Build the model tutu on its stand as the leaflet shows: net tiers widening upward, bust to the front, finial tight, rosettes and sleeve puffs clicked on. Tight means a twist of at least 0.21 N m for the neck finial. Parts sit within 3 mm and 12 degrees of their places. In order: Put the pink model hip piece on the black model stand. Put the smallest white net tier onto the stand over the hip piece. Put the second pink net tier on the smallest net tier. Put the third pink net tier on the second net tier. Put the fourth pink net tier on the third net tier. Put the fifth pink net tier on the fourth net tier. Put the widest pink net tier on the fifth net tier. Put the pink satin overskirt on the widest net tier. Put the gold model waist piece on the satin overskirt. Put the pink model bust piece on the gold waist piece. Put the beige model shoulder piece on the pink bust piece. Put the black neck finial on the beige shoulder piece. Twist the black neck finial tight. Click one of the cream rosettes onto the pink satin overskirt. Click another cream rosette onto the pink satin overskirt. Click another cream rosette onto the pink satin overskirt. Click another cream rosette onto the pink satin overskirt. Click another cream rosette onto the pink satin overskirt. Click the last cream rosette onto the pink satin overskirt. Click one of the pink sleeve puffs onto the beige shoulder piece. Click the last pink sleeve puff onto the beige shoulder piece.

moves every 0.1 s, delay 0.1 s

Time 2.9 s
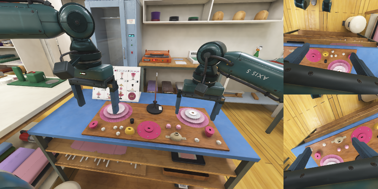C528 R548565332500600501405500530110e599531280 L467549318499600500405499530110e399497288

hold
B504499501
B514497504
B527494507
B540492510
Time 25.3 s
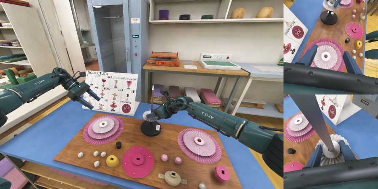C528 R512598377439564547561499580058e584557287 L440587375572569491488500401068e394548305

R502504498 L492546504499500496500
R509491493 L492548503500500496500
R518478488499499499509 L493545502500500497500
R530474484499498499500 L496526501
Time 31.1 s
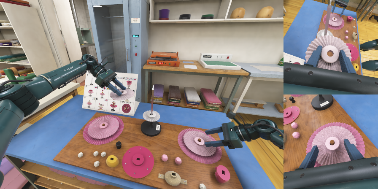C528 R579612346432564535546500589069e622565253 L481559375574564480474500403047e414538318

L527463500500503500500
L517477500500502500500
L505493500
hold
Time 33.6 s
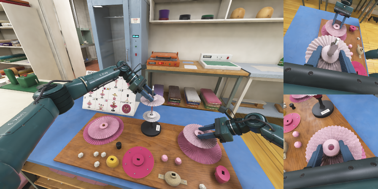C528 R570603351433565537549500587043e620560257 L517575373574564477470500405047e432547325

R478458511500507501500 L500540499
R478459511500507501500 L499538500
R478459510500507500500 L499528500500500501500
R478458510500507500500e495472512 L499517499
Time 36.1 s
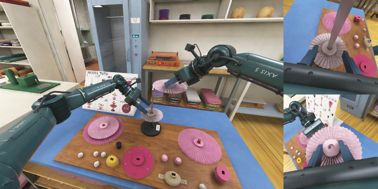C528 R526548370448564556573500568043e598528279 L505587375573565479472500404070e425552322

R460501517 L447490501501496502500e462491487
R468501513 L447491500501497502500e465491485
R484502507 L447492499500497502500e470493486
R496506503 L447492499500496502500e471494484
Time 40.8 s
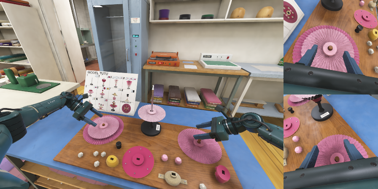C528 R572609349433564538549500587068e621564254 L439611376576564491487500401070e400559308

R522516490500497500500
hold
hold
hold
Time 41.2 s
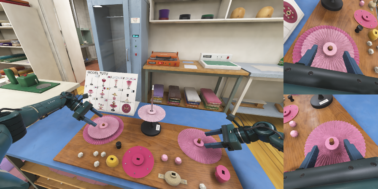C528 R579614346432564535546500589068e622565253 L439611376576564491487500401070e400559308

L507505500
L513511499
L515514498
L514514499
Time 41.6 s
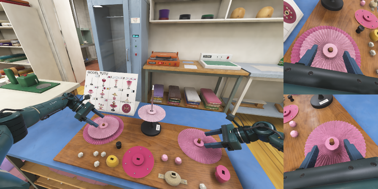C528 R579614346432564535546500589068e622565253 L442614376576564490487500401070e401560308

L509512499
L504510499
L501506500
hold
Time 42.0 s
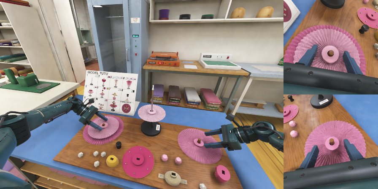C528 R579614346432564535546500589068e622565253 L446619375576564490487500401070e403562308

hold
L500501500499500500460
L500501500499500500460
L500501500500500500460
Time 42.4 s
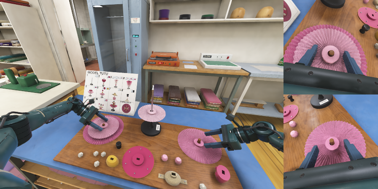C528 R579614346432564535546500589068e622565253 L446619375576564490487500401063e403562309

L499501500500500500460
L499501500500500500460
L499501500500500501490
L500498500500500501490
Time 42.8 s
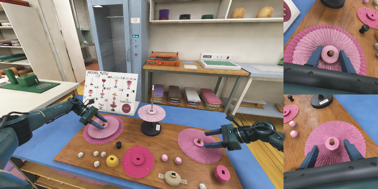C528 R579614346432564535546500589068e621565253 L446619375576564490487500401047e403562309

L500484500500500500490
L501468501
L507460501e490480497
L514458501
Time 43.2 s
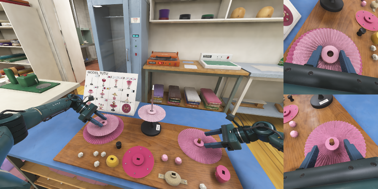C528 R579614346432564535546500589068e622565253 L446610375576564490487500401047e399557307

L520459501
L525459501
L527458501
L527458500
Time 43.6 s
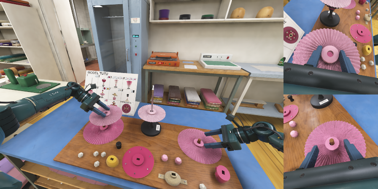C528 R579614346432564535546500589068e621565253 L456592376576564490487500401047e398550308

L527460500
L527459501500500499500
L527458501
L527459500
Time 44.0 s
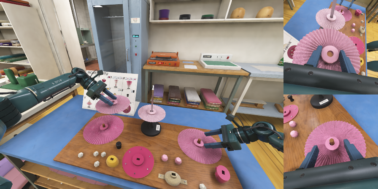C528 R579614346432564535546500589068e621565253 L466576376576564491487500401047e400546310

Re500501500 L527459501e513482509
L527460501
L527459500
L525462500499500499500
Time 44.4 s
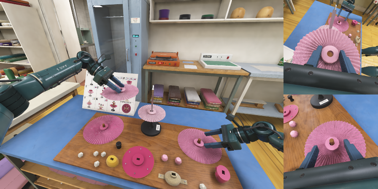C528 R579614346432564535546500589068e621565253 L479555376576564491487500401047e408537315

L515476500
hold
hold
L500500500
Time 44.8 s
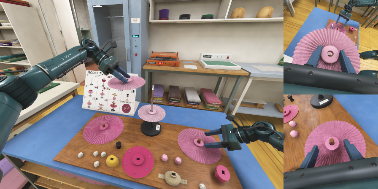C528 R579614346432564535546500589068e621565253 L485547376576564490487500401047e411535317

hold
hold
hold
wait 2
L520500498
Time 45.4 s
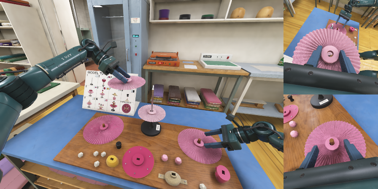C528 R579614346432564535546500589068e621565253 L485547376576564490487500401047e411535317

R499501500 L540500497
R495507503 L548500497
R490513506 L547500497
R487515507 L546501497
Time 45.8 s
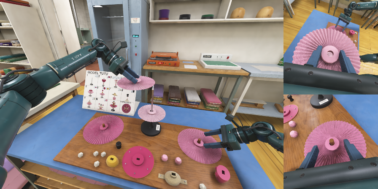C528 R577616347432564535546500589068e620567254 L501547374576564490487500401047e420534321

R489515506 L543501497e524494507
R492513504 L528502498e517495505
R497510502500500499460 L512503499
R499505500500500499460 L502509500
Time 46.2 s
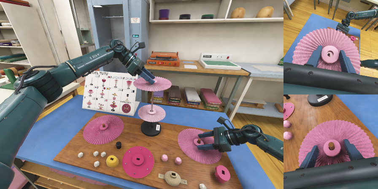C528 R573622349432564535546500589067e617569257 L516547373576564490487500401047e428533323

R500502500500500500460 L500513499
R500502500500500500460 L500517500
R499503499499500500460 L500520500
R499503499499499500490 L499531500
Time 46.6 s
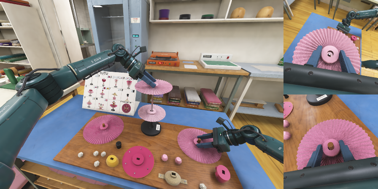C528 R573622349432564536546500589043e617569257 L517554373576564490487500401047e426536323

R499500499500499500490 L499541501
R499486499499500500490 L500546500500500501500
R499469500 L500544499
R496459501500500500500 L499544499
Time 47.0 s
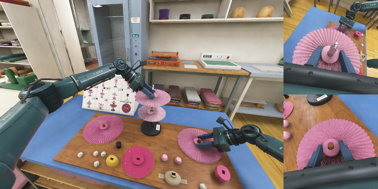C528 R573620349432564535546500589043e618568256 L517569373576564490487500401047e425543323

R493458503500502500500 L499544500
R488458506500504500500 L500532500
R483456508501506500500 L500517500
R480456510501507500500e502475505 L499509500
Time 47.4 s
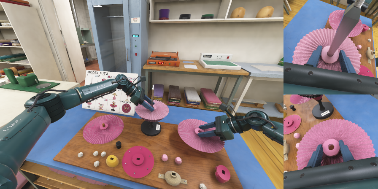C528 R569599351434565538550500587043e621558256 L517587373576564490487500401047e425552322

R480456511500507501500 L500507500
R479456510500507500500
R479457510500507500500 L500503499
R479457511500507500500
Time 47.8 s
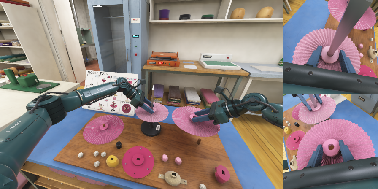C528 R561583355438565545558500581043e621550259 L517589374576564490487500401047e425553322

R479457511500507500500
R480457510500507500500
R480456510500507500500
R480456511500508500500
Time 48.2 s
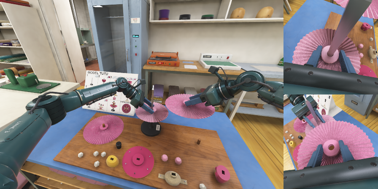C528 R551561360444565552568500574043e616536266 L517589373576564491487500401047e425553322

R481460510500507500500
R489476506500504500500
hold
R500500500
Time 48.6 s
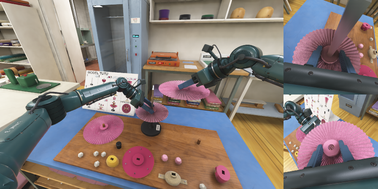C528 R544547363448565556573500568043e611529270 L517589373577564491487500401047e425553322

hold
L500503499500500500514
hold
hold
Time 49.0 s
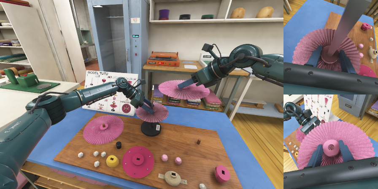C528 R544547362448565556573500568043e611529269 L517589373577564491488501401052e425553322

L500503500499500501500
L498500501
L490488502
R497500502 L478475502500500500509
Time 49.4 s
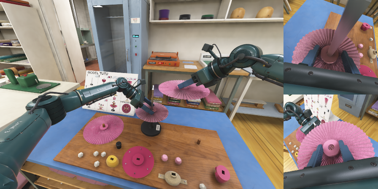C528 R544547362448565556573500568043e611529269 L517589373576564490487500401061e425553322

R480499508 L464476502500500501500
R462499515e474491521 L454487501500500502500
R454500519 L448493501
R455499518 L447496500500501502500e472495485
